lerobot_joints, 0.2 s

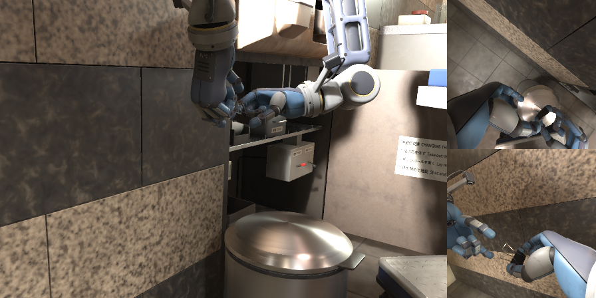R joints 1 66 18 119 9 -80 49, 758 -1 600, 69 56 -45, 68 -71 16, 13, tips 14 22 104, 14 57 105, 5 38 52, -9 36 47. L joints 18 76 45 51 -22 73 52, 794 44 628, -57 -67 -48, -44 -24 87, 31, tips 13 -9 105, 13 -69 105, 5 -37 62, -9 -34 56. Torso joints 310. Camera 885 635 680, -14 -97 -20, -99 14 3
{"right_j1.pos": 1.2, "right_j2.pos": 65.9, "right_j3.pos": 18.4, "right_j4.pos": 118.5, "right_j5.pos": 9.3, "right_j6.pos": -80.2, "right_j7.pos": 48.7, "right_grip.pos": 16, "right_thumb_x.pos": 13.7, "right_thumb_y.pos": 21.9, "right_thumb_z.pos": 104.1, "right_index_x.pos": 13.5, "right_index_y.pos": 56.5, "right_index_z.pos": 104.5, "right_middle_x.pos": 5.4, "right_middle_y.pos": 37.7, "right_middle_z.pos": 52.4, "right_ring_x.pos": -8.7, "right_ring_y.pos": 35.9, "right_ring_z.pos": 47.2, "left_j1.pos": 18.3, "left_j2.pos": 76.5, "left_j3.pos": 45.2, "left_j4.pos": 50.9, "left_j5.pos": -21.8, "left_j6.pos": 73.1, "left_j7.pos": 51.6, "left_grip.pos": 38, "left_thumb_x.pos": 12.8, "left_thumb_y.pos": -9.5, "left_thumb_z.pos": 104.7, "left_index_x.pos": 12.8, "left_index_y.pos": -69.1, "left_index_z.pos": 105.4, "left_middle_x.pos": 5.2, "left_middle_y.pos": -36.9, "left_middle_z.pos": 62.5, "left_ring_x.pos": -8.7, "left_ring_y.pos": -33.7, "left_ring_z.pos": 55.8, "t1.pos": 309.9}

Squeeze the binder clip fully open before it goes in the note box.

{"right_j1.pos": 1.3, "right_j2.pos": 65.9, "right_j3.pos": 18.4, "right_j4.pos": 118.5, "right_j5.pos": 9.3, "right_j6.pos": -80.3, "right_j7.pos": 48.7, "right_grip.pos": 1, "right_thumb_x.pos": 15.1, "right_thumb_y.pos": 39.2, "right_thumb_z.pos": 99.0, "right_index_x.pos": 15.5, "right_index_y.pos": 40.8, "right_index_z.pos": 100.2, "right_middle_x.pos": 5.4, "right_middle_y.pos": 37.7, "right_middle_z.pos": 52.3, "right_ring_x.pos": -8.7, "right_ring_y.pos": 35.5, "right_ring_z.pos": 47.5, "left_j1.pos": 18.5, "left_j2.pos": 75.7, "left_j3.pos": 44.9, "left_j4.pos": 55.5, "left_j5.pos": -21.7, "left_j6.pos": 69.5, "left_j7.pos": 53.0, "left_grip.pos": 38, "left_thumb_x.pos": 12.8, "left_thumb_y.pos": -9.9, "left_thumb_z.pos": 104.7, "left_index_x.pos": 12.8, "left_index_y.pos": -69.3, "left_index_z.pos": 105.4, "left_middle_x.pos": 5.2, "left_middle_y.pos": -36.8, "left_middle_z.pos": 61.8, "left_ring_x.pos": -8.7, "left_ring_y.pos": -33.7, "left_ring_z.pos": 55.6, "t1.pos": 309.9}
